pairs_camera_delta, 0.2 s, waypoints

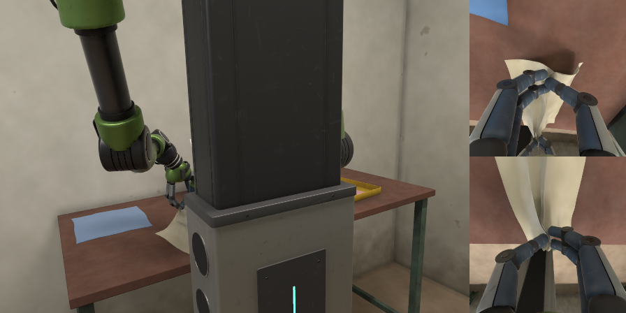R -86 198 1030, 3 98 20, 82 -14 55, 0, tips 0 -7 142, 12 9 144, -12 9 145. L -186 168 1191, 5 98 20, 83 -15 54, 0, tips 0 4 142, 12 -9 146, -12 -2 143. Base. Camera 474, -4 -98 -20

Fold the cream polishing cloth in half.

R: position x=-3 y=-25 z=-5 rotation rx=-0.1 ry=+0.5 rz=+0.1 thumb thumb_x=+0 thumb_y=+12 thumb_z=-7 index index_x=+0 index_y=-11 index_z=-5 middle middle_x=+0 middle_y=-12 middle_z=-5 | L: position x=-1 y=-26 z=-4 rotation rx=+0.0 ry=+0.9 rz=+0.2 grip=+1 thumb thumb_x=+0 thumb_y=-13 thumb_z=-7 index index_x=+0 index_y=+15 index_z=-6 middle middle_x=+0 middle_y=+8 middle_z=-4 | base forward=+0 left=+0 turn_left=+0.0
